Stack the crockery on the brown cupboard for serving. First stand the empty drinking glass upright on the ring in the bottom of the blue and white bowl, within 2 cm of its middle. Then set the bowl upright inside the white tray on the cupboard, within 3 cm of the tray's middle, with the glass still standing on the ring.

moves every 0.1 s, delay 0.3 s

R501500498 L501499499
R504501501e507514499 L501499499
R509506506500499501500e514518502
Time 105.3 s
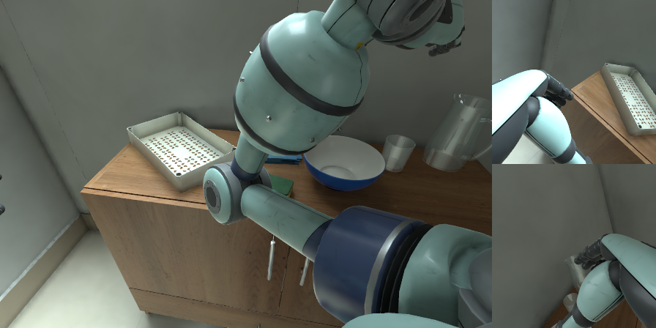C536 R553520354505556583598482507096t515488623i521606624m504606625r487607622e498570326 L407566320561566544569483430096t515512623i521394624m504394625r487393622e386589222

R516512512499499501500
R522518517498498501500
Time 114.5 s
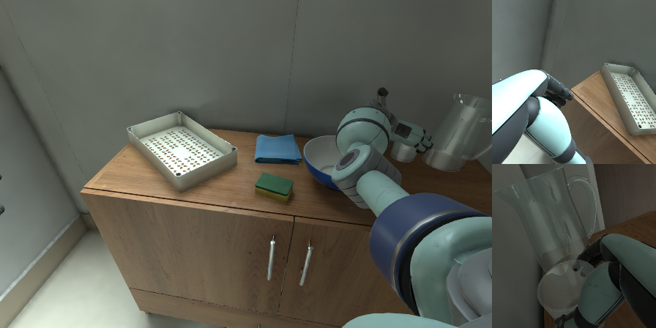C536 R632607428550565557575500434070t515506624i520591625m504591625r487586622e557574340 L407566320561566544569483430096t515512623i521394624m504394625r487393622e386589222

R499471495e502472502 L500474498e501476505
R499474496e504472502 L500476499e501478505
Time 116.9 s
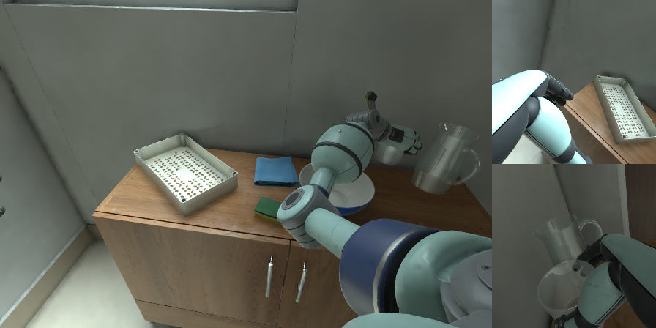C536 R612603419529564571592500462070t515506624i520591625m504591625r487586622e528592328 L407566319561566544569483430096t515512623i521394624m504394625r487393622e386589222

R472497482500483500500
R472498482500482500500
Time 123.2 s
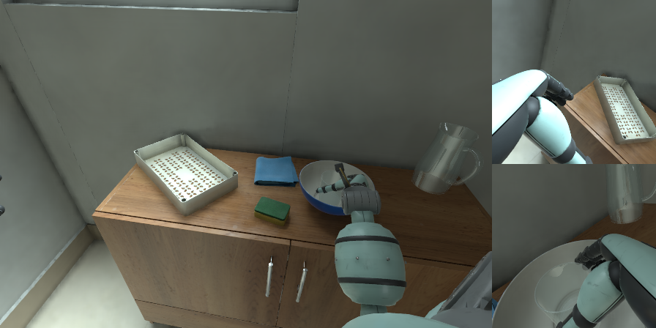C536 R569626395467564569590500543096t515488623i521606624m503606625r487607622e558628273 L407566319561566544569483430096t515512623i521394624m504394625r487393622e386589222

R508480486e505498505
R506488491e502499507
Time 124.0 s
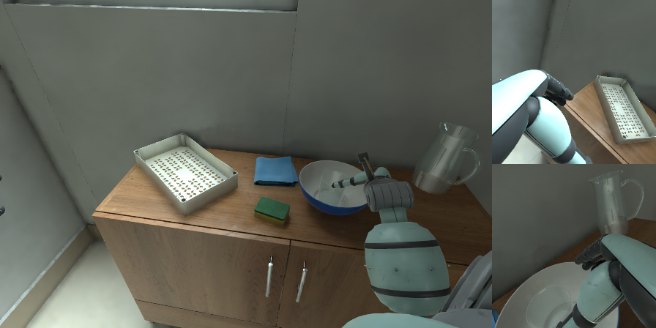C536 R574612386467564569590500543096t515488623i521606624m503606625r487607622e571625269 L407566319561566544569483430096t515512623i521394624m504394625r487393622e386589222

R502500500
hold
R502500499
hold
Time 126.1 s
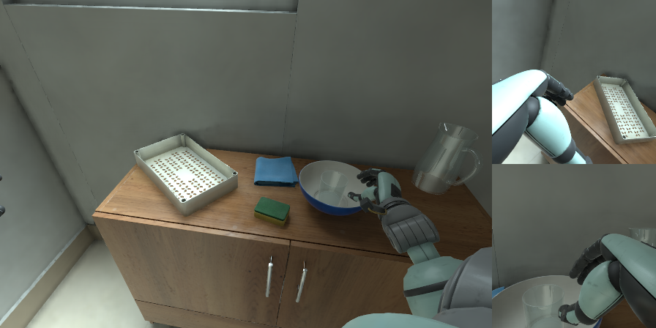C536 R574612377473567570556453568039t515521625i521575626m504575626r487576622e592616247 L407566320561566544569483430096t515512623i521394624m504394625r487393622e386589222

R500505491505490487500
R500505491505489487500i500501500
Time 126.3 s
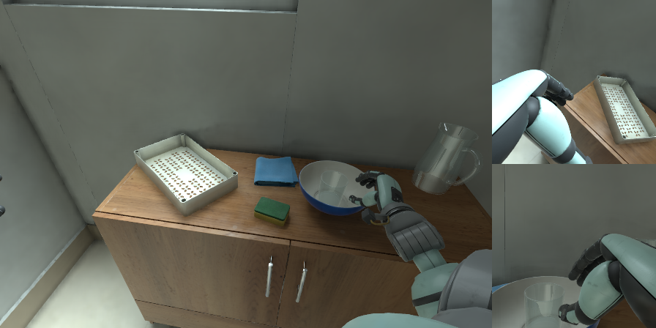C536 R574613374474567570543443570036t515522624i520573626m504573625r487572622e598611242 L407567320561566544569483430096t515512623i521394624m504394625r487393622e386589222

R500506491505489487500t500498500
R501506492505489487500
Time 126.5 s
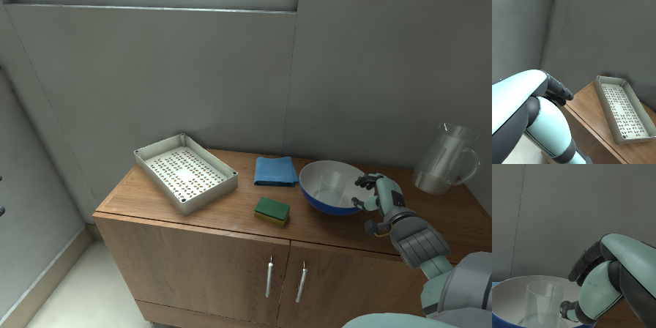C536 R574613373476567570535438571030t515526624i521570625m504572625r487572622e599610241 L407566320561566544569483430096t515512623i521394624m504394625r487393622e386589222

R501506492505490487500
R500506493505490487500
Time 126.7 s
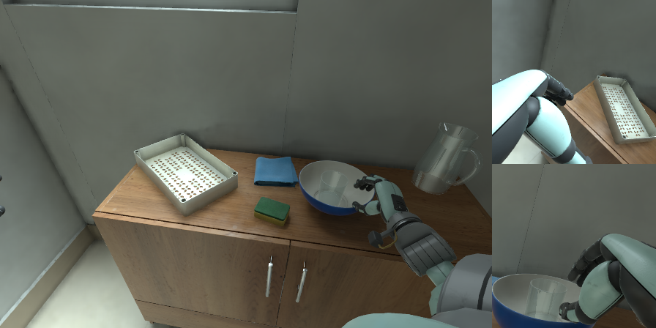C536 R574615371477566571520432570033t515523625i521571625m504571625r487572622e604605238 L407566320561566544569483430096t515512623i521394624m504394625r487393622e386589222

R500505493504491489500
R500505494503492491500
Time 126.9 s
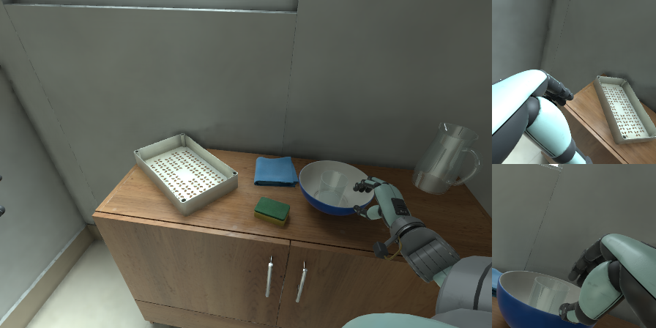C536 R574616370478566572510429569034t515523624i521571625m504571625r487572622e605603237 L407566320561566544569483430096t515512623i521394624m504394625r487393622e386589222

R500503496503494493500
R501502497502496495500
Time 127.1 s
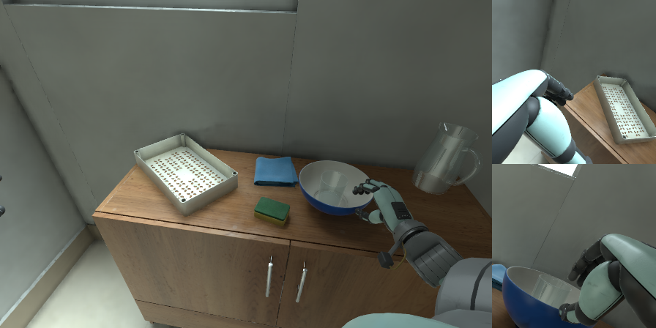C536 R574617369479566573495425566034t515522624i521571625m504571625r487572622e608600236 L407566320561566544569483430096t515512623i521394624m504394625r487393622e386589222

hold
hold
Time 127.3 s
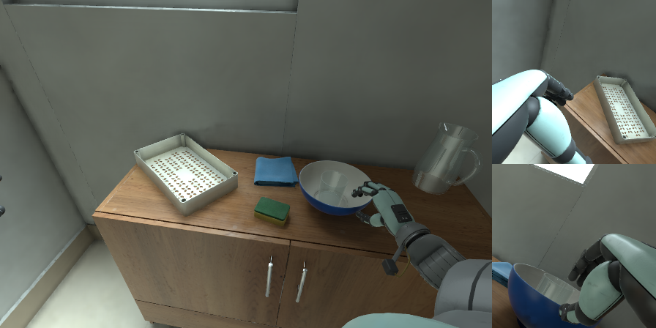C536 R574618368479565573487424564034t515522624i521571625m504571625r487572622e609598236 L407566320561566544569483430096t515512623i521394624m504394625r487393622e386589222

hold
R500506502
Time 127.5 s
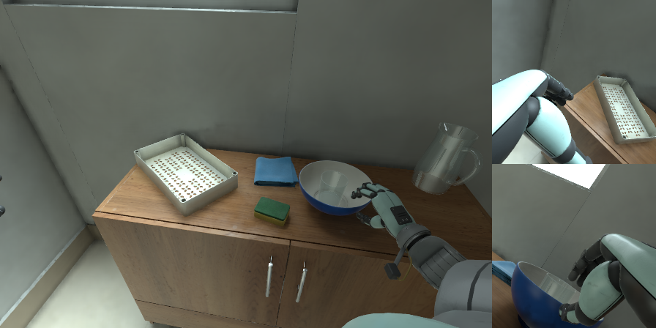C536 R574618367480565573483424563034t515522624i521571625m504571625r487572622e610598236 L407566320561566544569483430096t515512623i521394624m504394625r487393622e386589222

R500514505
R500521509
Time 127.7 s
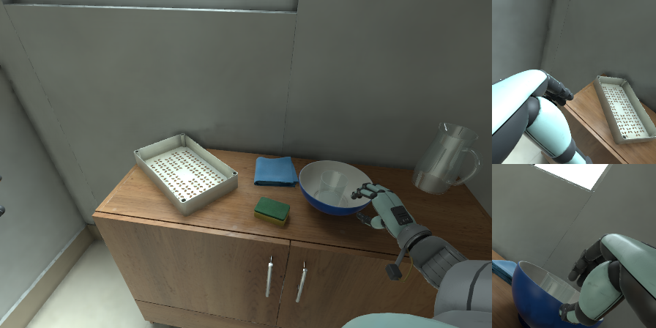C536 R574618367480565573483424563034t515522624i521571625m504571625r487572622e610598236 L407566320561566544569483430096t515512623i521394624m504394625r487393622e386589222

R500524510
R499524509
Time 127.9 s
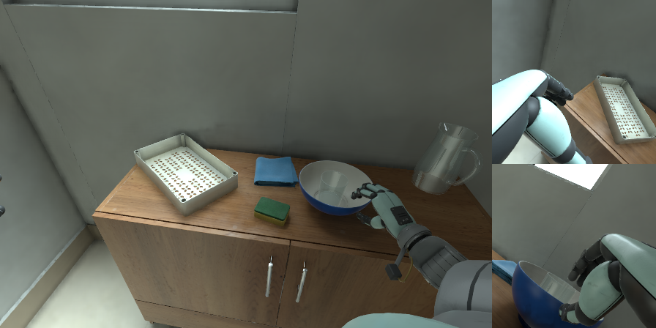C536 R574619368480565573483424563034t515522624i521571625m504571625r487572622e609598237 L407566320561566544569483430096t515512623i521394624m504394625r487393622e386589222

R498521507t500502500i500499500m500498500r500497500
R498517506500499500500t500505500i500495500m500495500r500494500
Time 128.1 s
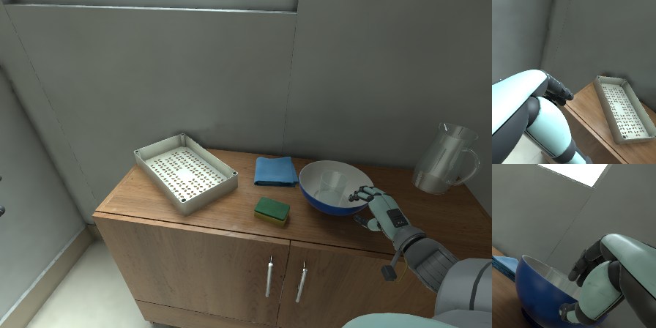C536 R574625370480565573483424563034t515522624i521571625m504571625r487572622e606603240 L407566320561566544569483430096t515512623i521394624m504394625r487393622e386589222

R499512505r500494500
R499507502t500504500i500495500m500495500r500496500
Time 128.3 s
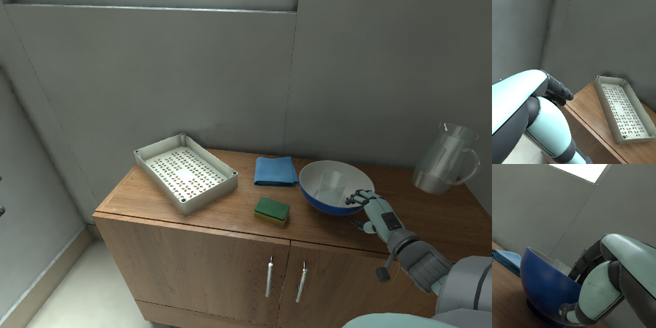C536 R573629372480565573483424563034t515522624i521571625m504571625r487572622e605604241 L407566320561566544569483430096t515512623i521394624m504394625r487393622e386589222

Rt500503500i500498500m500499500
Rt501514497i500493498m500496499
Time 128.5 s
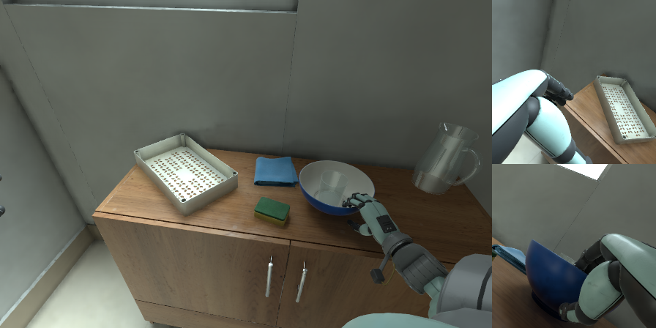C536 R573633374480565573483424563030t515524624i521570625m504569625r487569622e603606243 L407566320561566544569483430096t515512623i521394624m504394625r487393622e386589222

Rt502519494i500489497m500495498r500496500
Rt503525490i500485495m500493497
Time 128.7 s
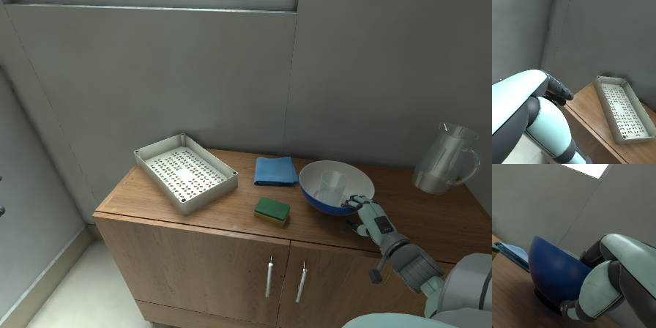C536 R572635374479565573483424563023t515528624i521566625m504565625r487566622e602607243 L407566320561566544569483430096t515512623i521394624m504394625r487393622e386589222

Rt502521490i499486495m500494497
Rt502520491i499486495m500493498r500498500
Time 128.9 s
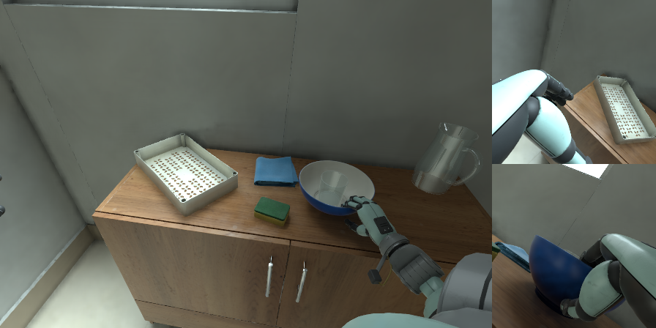C536 R572635374479565573483424563019t515531624i521565625m504565625r487565622e603607244 L407566320561566544569483430096t515512623i521394624m504394625r487393622e386589222

R501499498501500500500r500497500
Rt502519491i500485495m500495499r500496500
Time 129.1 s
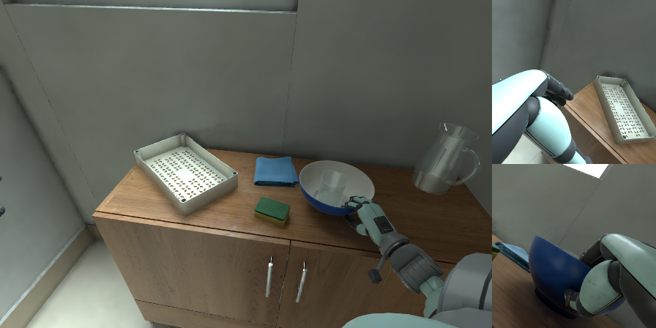C536 R573635374479565573483424563002t517543620i521559623m504559623r487562622e603607244 L407566320561566544569483430096t515512623i521394624m504394625r487393622e386589222

Rt502521490i500484495m500495499r500496500
Rt502521489m500494498r500496499
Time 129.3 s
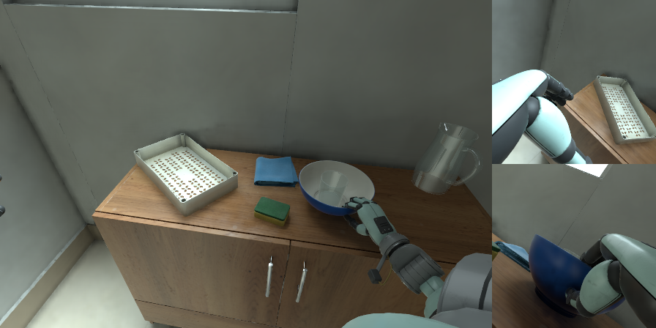C536 R573635374479566573483425563000t517544620i520559623m504557622r487561622e603607244 L407566320561566544569483430096t515512623i521394624m504394625r487393622e386589222

Rt502523488i500484494r501494498
hold
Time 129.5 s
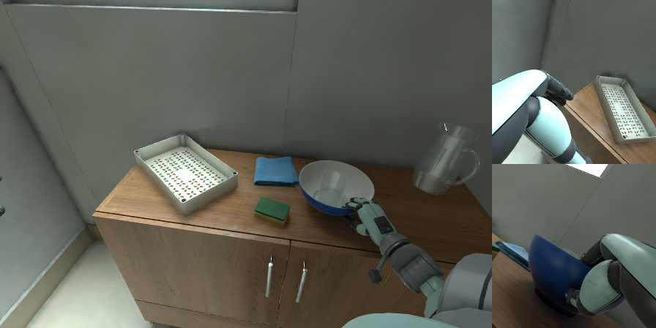C536 R573635374480566573483425563000t517543621i520558623m504556623r487559622e603607244 L407566320561566544569483430096t515512623i521394624m504394625r487393622e386589222

R500495500503500500500
R500489500504500500500
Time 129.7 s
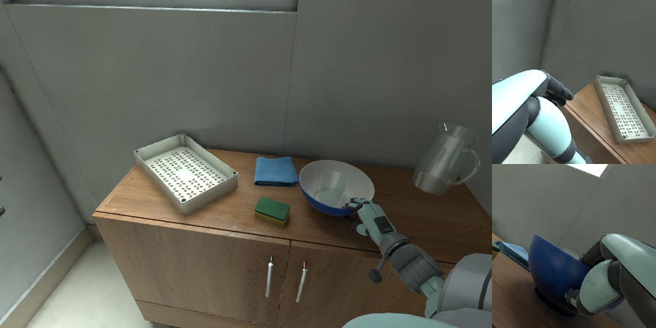C536 R573635374480566572483425564000t517543621i521557624m504556623r487558622e603607244 L407566320561566544569483430096t515512623i521394624m504394625r487393622e386589222

R499481499505500501500
R499475498506500501500
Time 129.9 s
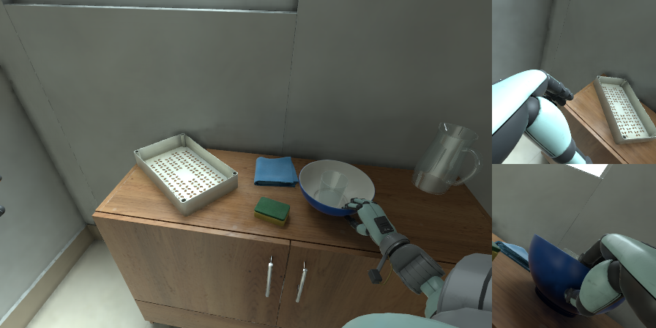C536 R573635374479566572483425564000t517542621i522557624m504555623r488557622e603607243 L407566320561566544569483430096t515512623i521394624m504394625r487393622e386589222

R498473498506500501500i498487495m501497499r500497499
R499472498
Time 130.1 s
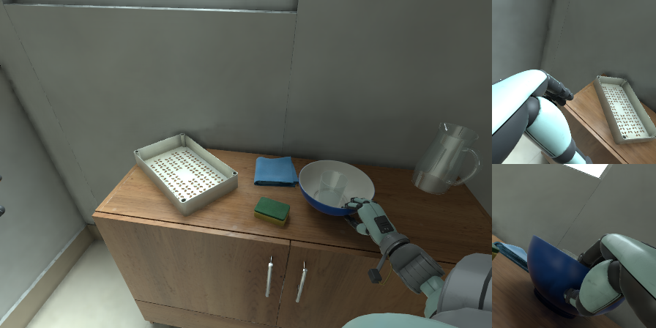C536 R572633374480565573483424563000t517541622i522556623m504554623r488556622e603607243 L407567319561566544569482430096t515512623i521394624m504394625r487393622e386589222

R500477498
R500484498505500501500
